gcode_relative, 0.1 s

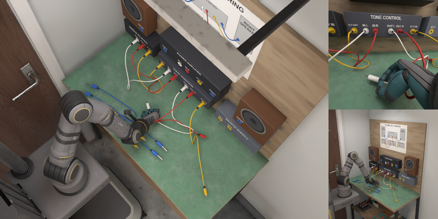R 484 13 15, 32 60 -73, 88 -47 0, 0, tips 15 30 91, 16 44 92, 6 37 54. Base. Camera 86 -510 1593, 26 28 -92, 73 -68 0

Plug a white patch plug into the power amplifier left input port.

G91 G1 X-5.4 Y3.3 Z8.0
